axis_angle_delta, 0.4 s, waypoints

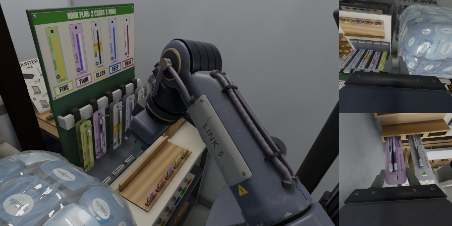R 764 -457 213, 64 0 -77, -1 100 -1, 57. L 327 249 415, 40 0 -92, 0 100 0, 17. Base. Camera 124 518 721, 39 -75 -54, -86 -50 8

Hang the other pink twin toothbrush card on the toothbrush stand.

right position: -0.1 0.0 2.8; gripper: 5.0
left position: 0.0 0.0 0.0
base: 0.0 0.0 0.0
